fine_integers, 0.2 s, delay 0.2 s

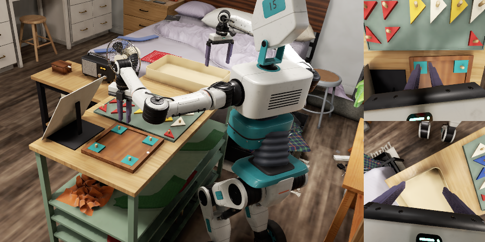R 544 -70 962, 0 0 -100, 0 100 0, 128. L 314 558 851, 3 -2 -100, -73 -69 0, 27. Base. Camera -965 1003 1687, 74 -43 -52, -46 -89 8
54397,-6990,96150,8,31411,-11,12800,31362,55791,85148,28728,-12421,576,2728,0,0,0

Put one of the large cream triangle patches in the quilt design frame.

54403,-6991,96142,5,31412,3,12800,38552,45872,85155,26261,-16929,365,2728,-21,-1,-4
